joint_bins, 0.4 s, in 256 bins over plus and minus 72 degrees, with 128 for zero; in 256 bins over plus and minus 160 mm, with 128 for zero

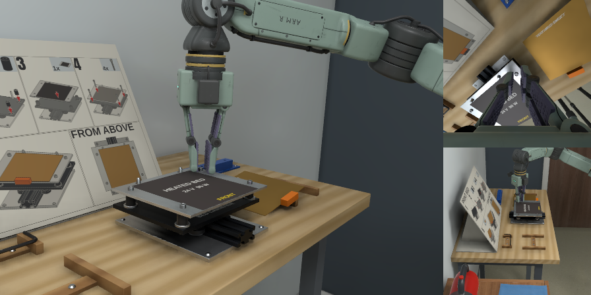R joints -17 110 -87 78 -71 97 100, 528 491 83, 0 0 -100, -5 -100 0, 13. Torso joints 585. Base. Camera -159 628 259, 95 -24 -21, -23 -97 5

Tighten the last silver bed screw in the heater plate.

129 123 134 129 122 133 38 28 128 128 128 128
